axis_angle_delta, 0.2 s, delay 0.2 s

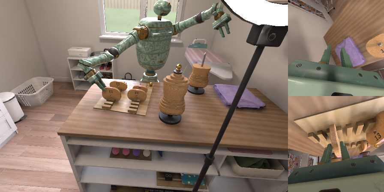R 271 -727 904, 48 37 -79, -63 78 -1, 25. L 696 18 1286, 66 -27 -70, -71 7 -70, 29. Base. Camera 1149 -1144 1443, -62 57 -53, 66 75 5

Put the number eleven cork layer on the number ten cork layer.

right position: 0.0 0.0 0.0; gripper: 0.8
left position: 0.0 0.0 0.0
base: 0.0 0.0 0.0
